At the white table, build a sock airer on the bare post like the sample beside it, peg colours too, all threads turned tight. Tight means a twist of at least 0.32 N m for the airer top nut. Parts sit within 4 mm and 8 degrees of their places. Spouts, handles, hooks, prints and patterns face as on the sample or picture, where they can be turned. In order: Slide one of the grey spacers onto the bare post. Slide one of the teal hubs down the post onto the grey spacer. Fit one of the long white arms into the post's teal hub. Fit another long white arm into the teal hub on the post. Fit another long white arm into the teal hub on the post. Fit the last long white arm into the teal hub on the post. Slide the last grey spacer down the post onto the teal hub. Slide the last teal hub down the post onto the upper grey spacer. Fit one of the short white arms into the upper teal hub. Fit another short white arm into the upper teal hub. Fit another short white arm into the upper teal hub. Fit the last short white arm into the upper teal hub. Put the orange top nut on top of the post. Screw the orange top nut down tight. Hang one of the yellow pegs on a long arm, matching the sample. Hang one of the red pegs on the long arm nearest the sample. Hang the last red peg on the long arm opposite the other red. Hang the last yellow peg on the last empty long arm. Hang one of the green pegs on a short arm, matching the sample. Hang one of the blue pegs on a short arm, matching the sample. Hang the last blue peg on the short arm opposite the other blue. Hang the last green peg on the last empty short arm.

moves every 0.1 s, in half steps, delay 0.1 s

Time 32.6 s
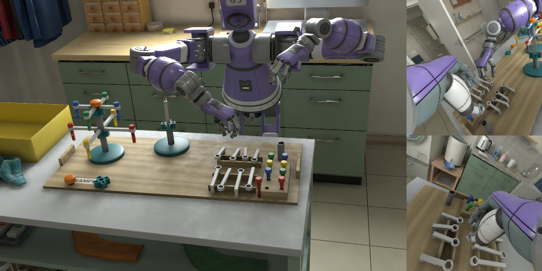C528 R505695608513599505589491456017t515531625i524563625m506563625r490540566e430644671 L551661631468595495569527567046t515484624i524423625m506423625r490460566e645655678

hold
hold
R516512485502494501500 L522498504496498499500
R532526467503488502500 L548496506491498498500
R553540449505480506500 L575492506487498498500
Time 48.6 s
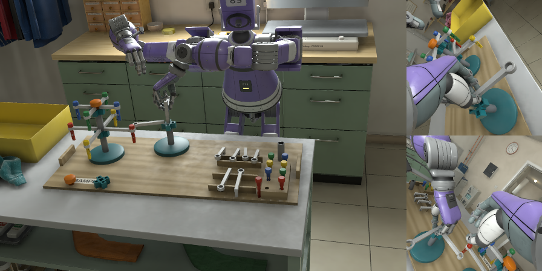C528 R426657672514593465536463414022t515529624i524566626m506565626r490540566e409668764 L448690660504598482600495496006t515464624i523442625m507443625r490457555e540640641

L501508498507514500500
L501508498
L500510500
L500510500
L500512500
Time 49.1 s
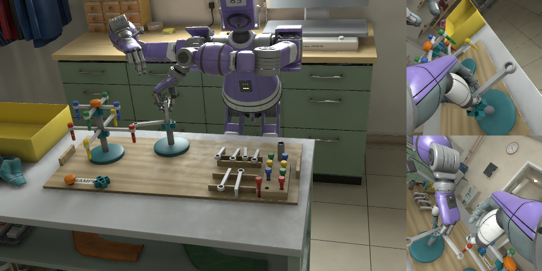C528 R426657672514593465536463414022t515529624i524566626m506565626r490540566e409668764 L448692660503599486599495488006t515464624i523442625m507443625r490457555e542645639

L503510500499502504500
L506510502498502509500
L506512505492502507500
L502514507486500505500
L499514504484500501500
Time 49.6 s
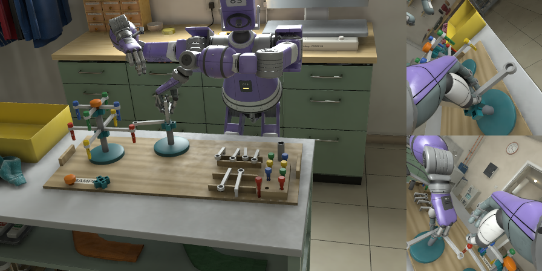C528 R426657672514593465536463414022t515529624i524566626m506565626r490540566e409668764 L449695660498598483599500487006t516464624i523442625m507443625r490457555e544646638

L499514504484500501500
L502512501
hold
L499506494508500499500
L499504492517500498500
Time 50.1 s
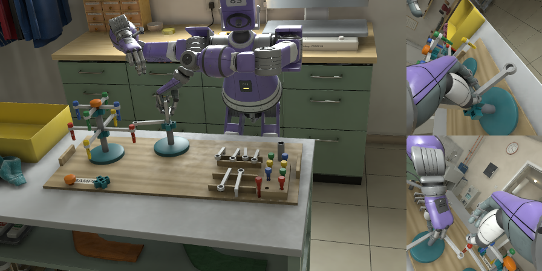C528 R426657672514593465536463414022t515529624i524566626m506565626r490540566e409668764 L449697661497597474599500487006t516464624i523442625m507444625r490457555e543645639

L498502489522500497500e510514493
L499500492524500498500
L499500494
hold
L500502500503500500500
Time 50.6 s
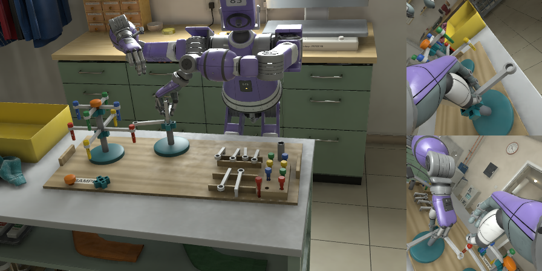C528 R426657672514593465536463414022t515529624i524566626m506565626r490540566e409668764 L449697659498599490599500487006t516464624i523442625m507443625r490457555e545648637

hold
hold
L500508500
L500516500
hold
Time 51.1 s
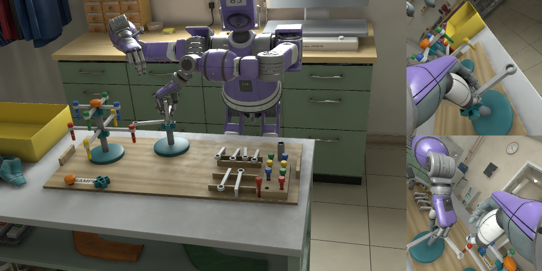C528 R426657672514593465536463414022t515529624i524566626m506565626r490540566e409668764 L449697660498600491599500487006t516464624i523442625m507444625r490457555e545649637

hold
hold
Lt500481492
L500504500
hold
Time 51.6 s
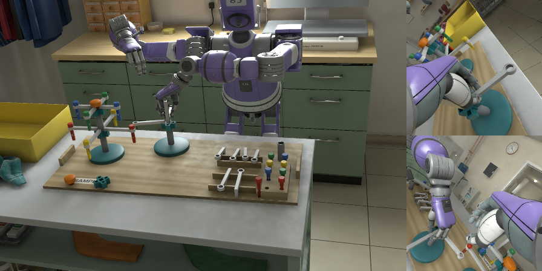C528 R426657672514593465536463414022t515529624i524566626m506565626r490540566e409668764 L449698660499600490599500487006t516464624i523442625m507444625r490457555e545650637

Lt500484494i499508497m499508497
L500500500t499487496i500507498m499506498
L500498500t499491497i500504498m499504498
L500496500t500497499i500501499m500502499
L500496500t501500500i499499500m501500500
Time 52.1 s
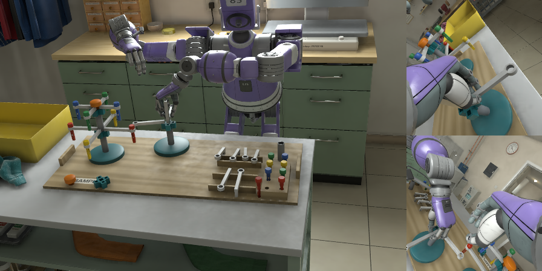C528 R426657672514593465536463414022t515529624i524566626m506565626r490540566e409668764 L449698660499600491599500487007t515465624i524442625m506443625r490457555e545649637

Lt501501500i499499500m501499500
L500498500t500501500i499498501m500498500
L500496500t500502499i500497500m500498499
L500492500498500499500t500503500i500497500m500497500
L496484499495502496500t500502500m500497500r500500501
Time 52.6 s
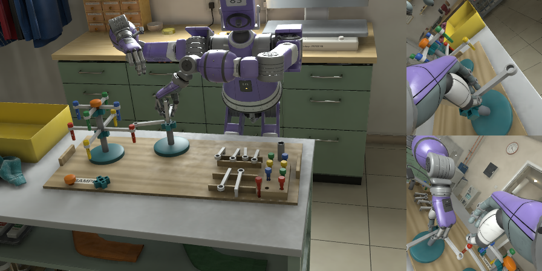C528 R426657672514593465536463414022t515529624i524566626m506565626r490540566e409668764 L449697660499600491599500487012t516467624i523439626m507441625r490457555e545649637

L490478497494508495500r500501505
L484482495489514494500m499498500
L479490494484516491500r500501505
L479498494484516491500t499501500r500501505
L484506495488512493500r500501505
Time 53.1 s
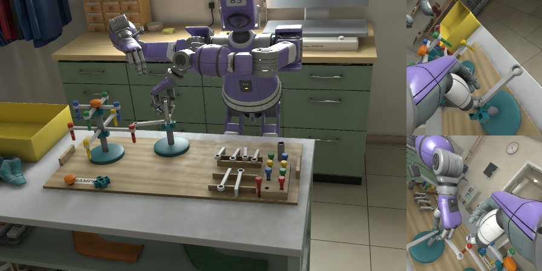C528 R426657672514593465536463414022t515529624i524566626m506565626r490540566e409668764 L446693658503598481597492478016t516469624i523438626m506437625r490458561e540646640

L492514497494508498500r500501504
L498518499
L503522500500500500500
L500520500
R500500500 L500516500
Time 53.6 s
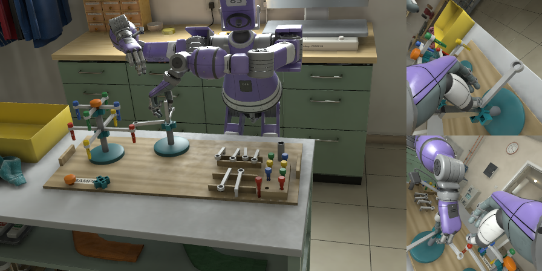C528 R426657672514593465536463414022t515529624i524566626m506565626r490540566e409668764 L444697658504597477596490474017t514469624i523438626m506437625r490460566e537647641

Lt501500501
L500514497
Lt503500501
hold
Lt504499500
L501512496t504501500i500498500m500498500
L501496496
L501478498t505502501e504486501
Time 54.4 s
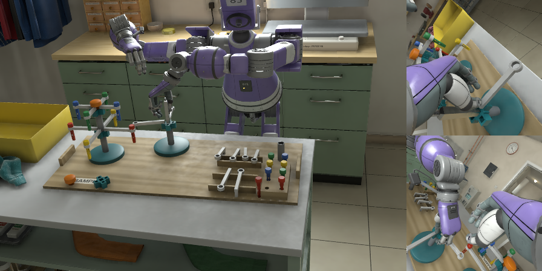C528 R426657672514593465536463414022t515529624i524566626m506565626r490540566e409668764 L444697658505597477596489474018t513470624i523437626m506437625r490460566e536647641

L507460510503500502500t503502501e507476500
L518452523506502502500t499501500e517472498
L531454528509502502500e531458495
L543466522509502502500e542460491
L555478506509502502500t499500500e553478482
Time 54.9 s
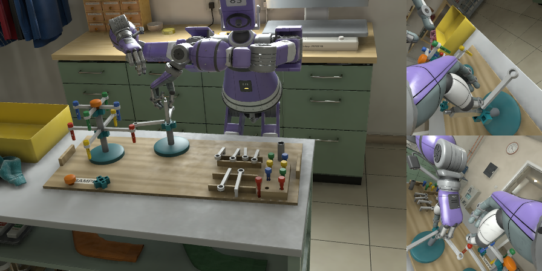C528 R426657672514593465536463414022t515529624i524566626m506565626r490540566e409668764 L448688661504598481596491473021t516472625i523436626m506435625r490460566e540641641

L564490485509500502500
L573500459510500500500
L578508438510502500500
L577514423507502500500
L574518418504502501500
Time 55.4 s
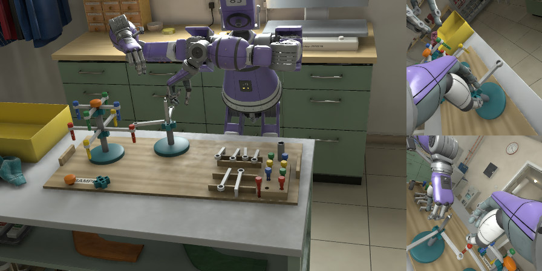C528 R426657672514593465536463415022t515529624i524566626m506565626r490540566e409668764 L465686656502599488596495471021t516472625i523436626m506435625r490460566e558641634

L570522413506500499500
L567524410
L560526410503500500500
L557530410
L551532408
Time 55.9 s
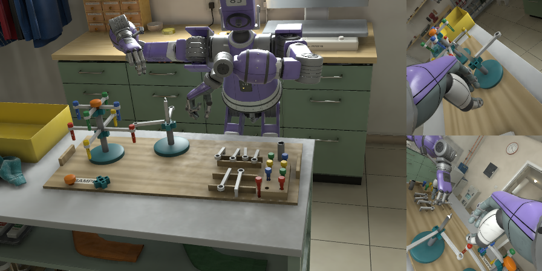C528 R426657672514593465536463415022t515529624i524566626m506565626r490540566e409668764 L483691634501600492595497471021t516472625i523436626m506435625r490460566e577652631

L549534407
L545538406500500500500
L540542405e507522500
L536546405
L534546408500500500500
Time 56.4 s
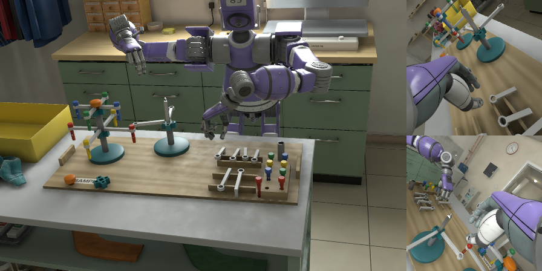C528 R426657672514593465536463414022t515529624i524566626m506565626r490540566e409668764 L495701610501600493595497470021t516472625i523436626m506435625r490460566e584660632

L528548416503500500500
L522548427504502501500
L513540450507502500500
L507530470509502502500
hold
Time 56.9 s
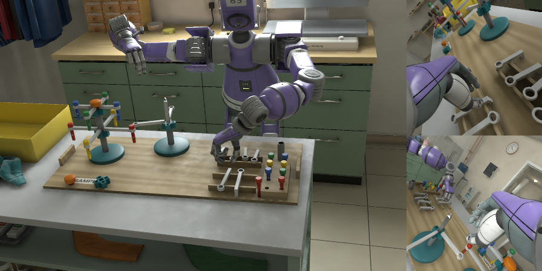C528 R426657671514593465536463414022t515529624i524566626m506565626r490540566e409668764 L502712590500600497595499469021t516472625i523436626m506435625r490460566e577667631

L501504496
hold
hold
L499510502501500498500
L498520499
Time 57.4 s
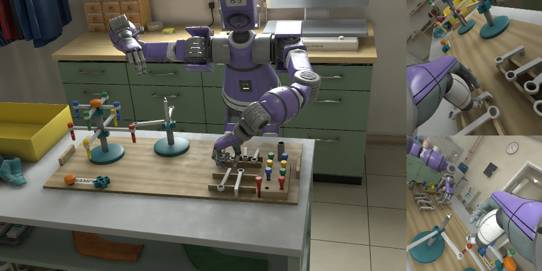C528 R426657672514593465536463414022t515529624i524566626m506565626r490540566e409668764 L502715589500600500595500469021t516472625i523436626m506435625r490460566e574668631

L498526499
L500524500
L500516500
L500508500t499496500i500503500m500502501
L500506500t499494500i500505500m500504501
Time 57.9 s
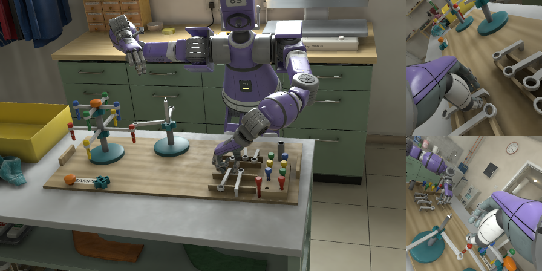C528 R426657672514593465536463414022t515529624i524566626m506565626r490540566e409668764 L502720589500600500595500468021t516472625i523436626m506435625r490460566e573671632

Li500506500m500505500
Lt500494500i500506500m500506500
Lt500495500i500506500m500506500
Lt500499500m500506500
Lt501495498m500502498
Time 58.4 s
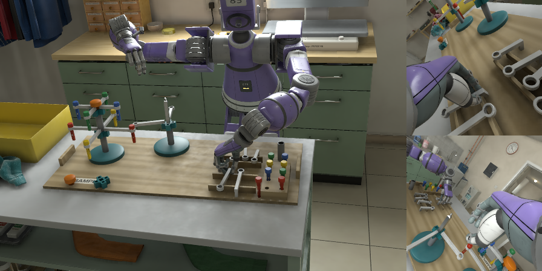C528 R426657672514593465536463414022t515529624i524566626m506565626r490540566e409668764 L502720589500600500595500468008t515466625i524443626m506442626r490460566e573671632

Lt502486495i499505497m500504496r500500498
Lt503478491i498508496m499507495r500500497
Lt502478492i498509496m499509496
Li498510496r500500497
L500496500t502481493i498511496r500500497
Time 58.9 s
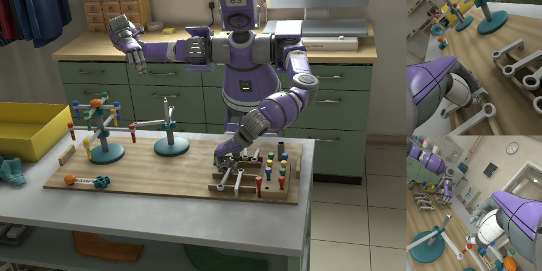C528 R426657672514593465536463414022t515529624i524566626m506565626r490540566e409668764 L502720589500600500595500468006t515463624i523443626m506442625r490460563e573671632

L500482500
L498464503r500500497e507474498
L488452513498494499500
L477450525497488500500
L463458537499486502500r500499498
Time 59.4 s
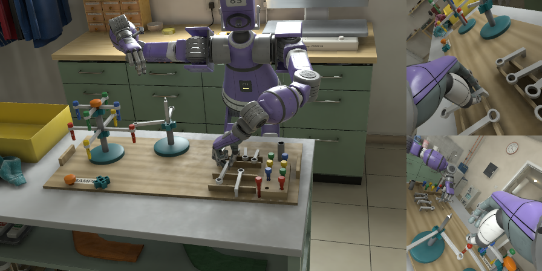C528 R426657672514593465536463414022t515529624i524566626m506565626r490540566e409668764 L501713590501600500596499471006t515463624i523443626m506442625r490460559e574667631

L458464543499488502500
L460474540499488502500
L469484532499490502500r500499499
L470488530500492500500
L463482537500492500500
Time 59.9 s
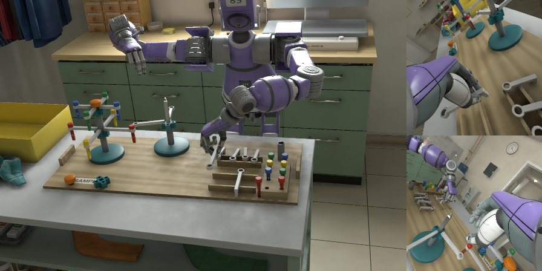C528 R426657672514593465536463414022t515529624i524566626m506565626r490540566e409668764 L491706599500600498598500481006t515463624i523443626m506442625r490458557e577663631

L449476552500492500500e481478498
L436470562499492502500e477470500
L429468572499492502500
L427466575499492502500
L426466577500494500500
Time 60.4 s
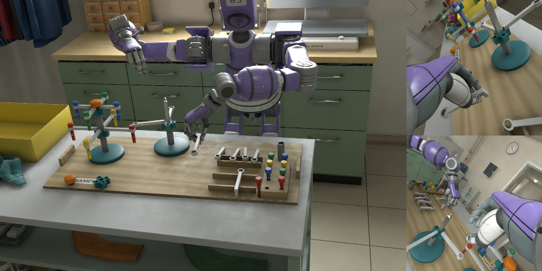C528 R426657672514593465536463414022t515529624i524566626m506565626r490540566e409668764 L476699614500600497599500489006t515463624i523443626m506442625r490458556e572658631

L424468576500494500500
L424468576500492500500e440462513
L427470575499492502500e438458516
L433474570499494502500
L441484559498496499500
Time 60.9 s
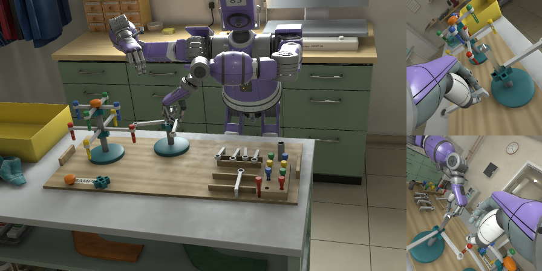C528 R426657672514593465536463414022t515529624i524566626m506565626r490540566e409668764 L457691634500600497600500495006t515463624i523443626m506442625r490458556e556649633

L455490544500496500500
L470500530
L486504515
L496502505
hold
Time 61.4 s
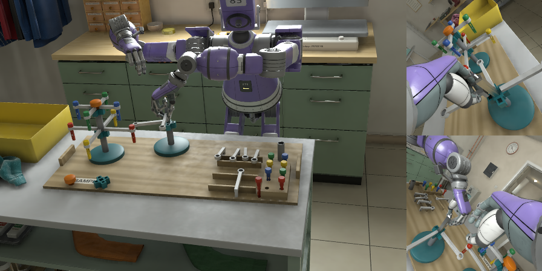C528 R426657672514593465536463414022t515529624i524566626m506565626r490540566e409668764 L448690642500600496600500497006t515463624i523443626m506442625r490458556e546646637

hold
L500506500496498502500
L502512501495498504500
L502516501496500502500
L501518498500500500500
L502516497508500503500
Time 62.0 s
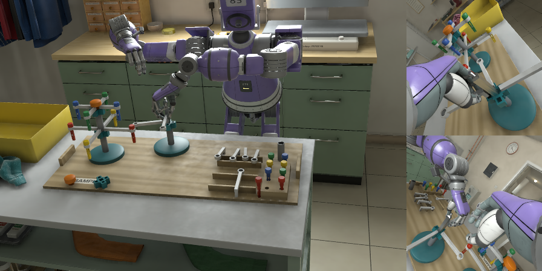C528 R426657672514593465536463414022t515529624i524566626m506565626r490540566e409668764 L448692642499600494600501498006t515463624i523443626m506442625r490458556e547646636

L503512492512500507500
L503512492516500505500
L502512491519500502500
L499512494517500500500
L499512494516500499500
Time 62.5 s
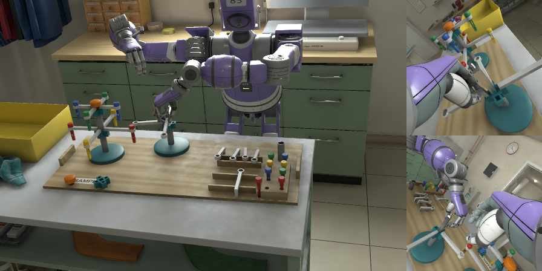C528 R426657672514593465536463414022t515529624i524566626m506565626r490540566e409668764 L449695641496600505600504499006t515463624i523443626m506442625r490458556e549652635

L501512498
hold
L501506506491502498500e502486501
L500506507483502500500
L500506510477500500500
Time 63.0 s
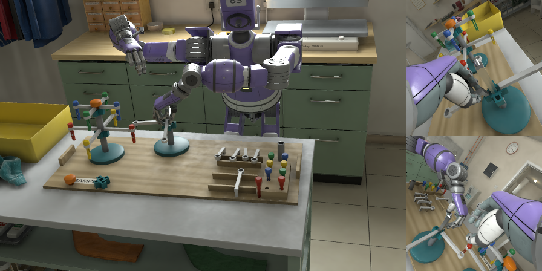C528 R426657672514593465536463414022t515529624i524566626m506565626r490540566e409668764 L449696641496599510600504499006t514463624i523443626m506442625r490458556e549654635

L501506508479500502500
L501504506486500499500
hold
hold
hold
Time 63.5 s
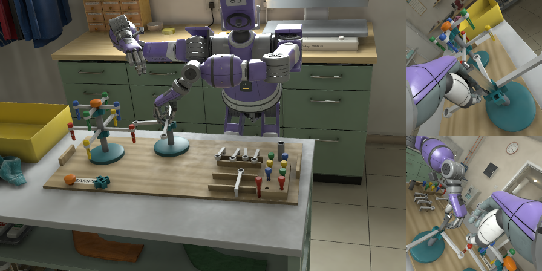C528 R426657672514593465536463414022t515529624i524566626m506565626r490540566e409668764 L449696642495600497600505498006t514463624i523443626m506442625r490458556e549650635

hold
L500512500
L500518500t502482493i498511495m500510495r500499499
L502518501
hold
L500510503
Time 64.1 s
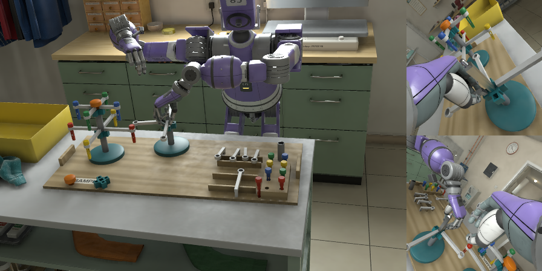C528 R426657672514593465536463414022t515529624i524566626m506565626r490540566e409668764 L449698641495600497600505498006t514464624i523443625m506442625r490457556e549651635

hold
hold
L500504503t502485495i499508497m499507496
L500500503t502490497i499506499m499505498
L500498500t500497499i500502499m500502499
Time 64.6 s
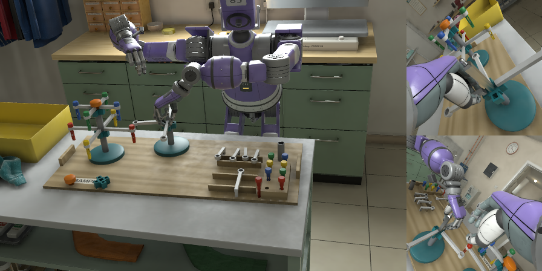C528 R426657672514593465536463414022t515529624i524566626m506565626r490540566e409668764 L449698642495600497600504498006t514464624i523444625m507442625r490457555e549651635

L500498500t500501500i499500500m501500500
Lt500501500i500499499m501499500
Lt500501500i500498500m500498500
L500496500t500502500i500498500m500497500
L500492500t500505500i500495500m500495500r500501502
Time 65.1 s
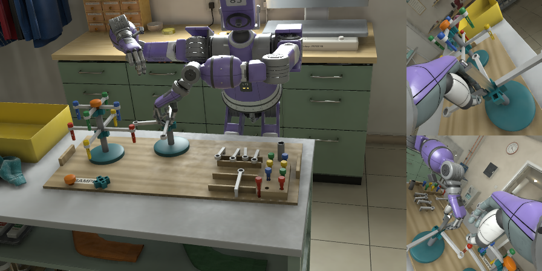C528 R426657672514593465536463414022t515529624i524566626m506565626r490540566e409668764 L449697642496600497600504498010t514466624i523441625m507440625r490457555e549651635

L497486500504496498500i500495500m500496500r500501505
L493484500508492496500t501503500r500501506
L488484499513484492500r500501505
L484488498520478490500r500501505
L481492498524474488500r500501504
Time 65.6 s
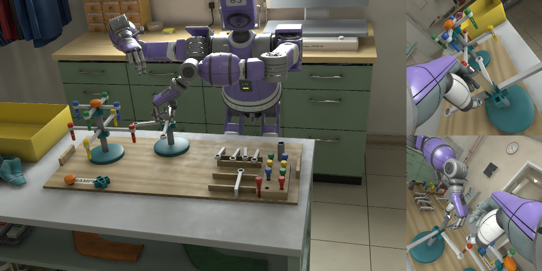C528 R426657672514593465536463414022t515529624i524566626m506565626r490540566e409668764 L448694642499600502600501504020t515470624i523436625m507436625r490458561e547649636

L482498497524472488500r500501503e469492515
L485504496519476492500r500501502
L490508497515482494500
L494514501
L498520503503496500500
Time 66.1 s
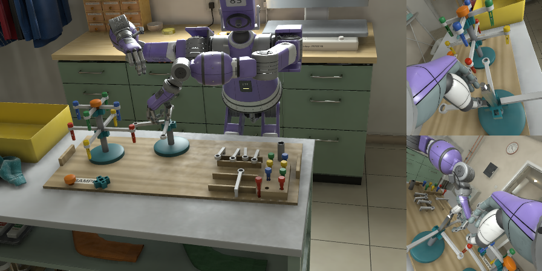C528 R426657672514593465536463414022t515529624i524566626m506565626r490540566e409668764 L444694642505598521597490524020t515471624i523436625m507436625r490460566e540648639

L499524502
L500524500t501501500
L500522500
hold
Lt500501501
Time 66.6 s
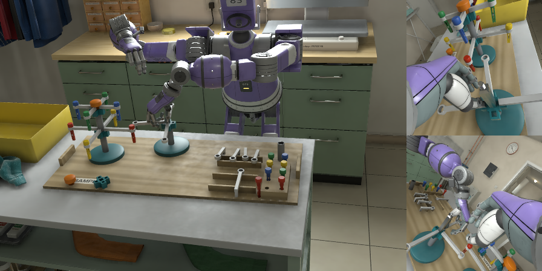C528 R426657672514593465536463415022t515529624i524566626m506565626r490540566e409668764 L443697642505597522596489526020t515471624i523436625m507436625r490460566e539650639

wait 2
L502498501
L503482500500498500500
L511468496500490503500
L526464489500482503500
L546466482499474502500e554462485
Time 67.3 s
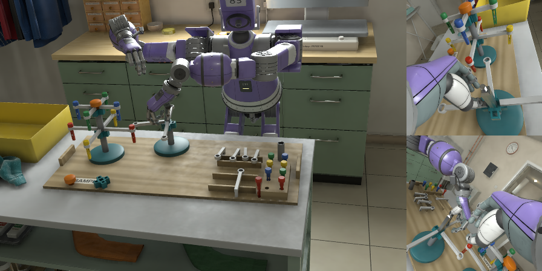C528 R426657672514593465536463414022t515529624i524566626m506565626r490540566e409669764 L444694642505597522595489529021t515472625i523436625m507436625r490460566e540648639

L559470474497466500500t500499500e566456485
L567476473499462502500e572456486
L571480471500460500500
L575482469500460500500
L576488472498462499500
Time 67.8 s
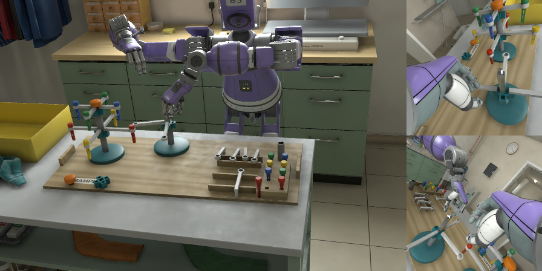C528 R426657672514593465536462415022t515529624i524566626m506565626r490540566e409668764 L459686636496598521583491556020t515471625i523436625m507436625r490460566e557638636

L576490472498462499500e566472502
L576492472500462500500e564474505
L576494472500460500500e562478507
L577496473498460499500e557482507
L575500473500462497500e551486508
